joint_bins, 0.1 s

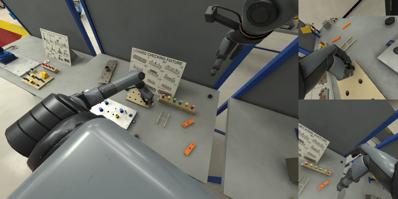R joints 92 50 -57 104 -110 95 -110, 505 12 487, 0 0 -100, 100 0 0, 96, tips 17 -13 122, 29 106 123, 6 107 125, -18 107 121. L joints 7 47 -19 94 83 -77 -80, 451 291 49, 0 1 -100, 3 100 1, 18, tips 17 -29 123, 25 -64 124, 6 -62 124, -13 -40 67. Torso joints 836. Base. Camera 109 39 727, 46 31 -83, 56 -83 0

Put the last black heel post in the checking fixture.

128 128 128 128 128 128 128 255 128 128 128 128 128 128 128 128 128 128 128 128 128 128 128 128 128 128 128 1 128 127 127 127 129 128 128 129 127 128 128 128 128 128 128 128
